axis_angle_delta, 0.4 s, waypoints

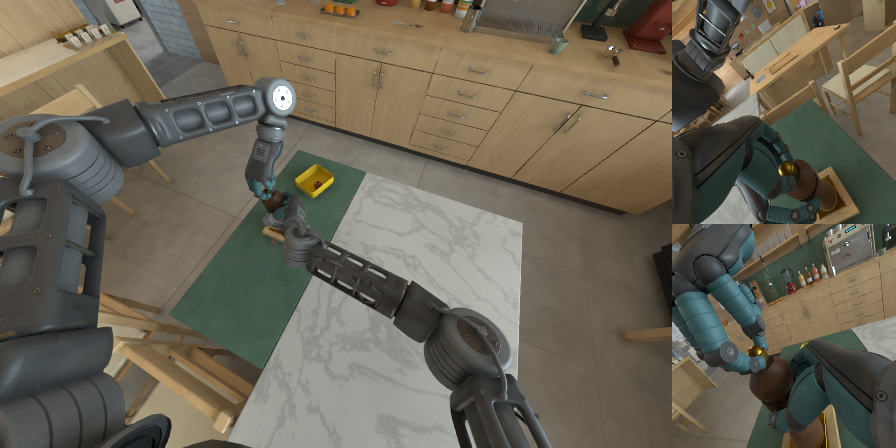R 498 358 131, 6 85 -53, 100 -8 0, 46, tips 15 16 124, 21 77 125, 4 76 125, -13 72 121. L 496 360 209, 1 -1 -100, 100 5 1, 17, tips 15 -30 124, 24 -62 125, 6 -62 125, -10 -42 56. Base. Head 25 59. Camera 221 29 676, 47 22 -86, 43 -90 0

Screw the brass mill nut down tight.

right position: 0.0 -0.1 0.0; gripper: 3.1; thumb: 0.0 1.8 -0.3; index: 0.0 -0.9 -0.1; middle: 0.0 -0.5 -0.1; ring: 0.0 -0.2 0.0
left position: 0.0 0.1 0.0; rotation: 0.03 0.01 -1.00 16.6; gripper: 0.2; thumb: 0.1 -1.7 -0.5; index: -0.1 0.9 -0.3; middle: 0.0 0.8 -0.3; ring: 0.0 0.1 0.1
base: 0.0 0.0 0.0
